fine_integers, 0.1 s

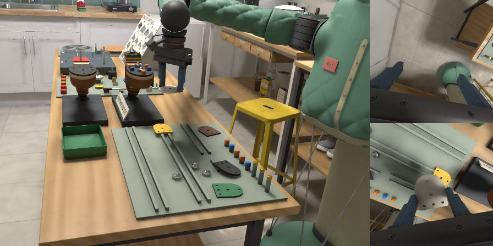R 680 -173 981, 0 0 -100, 50 -86 0, 57. L 564 563 1157, 0 0 -100, 0 -100 0, 110. Base. Camera 1142 788 1306, -44 -81 -39, -89 45 7
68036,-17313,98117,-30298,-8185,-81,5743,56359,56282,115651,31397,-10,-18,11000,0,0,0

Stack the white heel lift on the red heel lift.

70479,-22151,101995,-31264,-2938,-72,4949,56378,56263,115654,31393,-12,-30,11000,0,0,0
